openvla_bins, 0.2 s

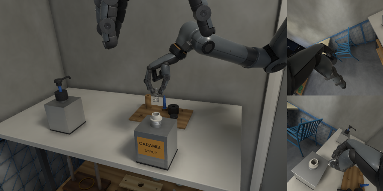R 47 -21 765, -5 98 18, -95 -11 30, 12, tips 17 33 123, 25 60 124, 6 63 124, -14 43 56. L 20 -80 264, 6 92 39, 99 -10 8, 96, tips 17 13 122, 29 -106 123, 6 -107 125, -18 -107 121. Base. Camera 1322, -6 -92 -39

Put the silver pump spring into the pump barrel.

126 134 98 123 128 131 0 128 128 128 128 128 128 128 128 128 128 128 128 128 128 128 128 128 128 255 128 128 128 128 128 128 128 128 128 128 128 128 128 128 128
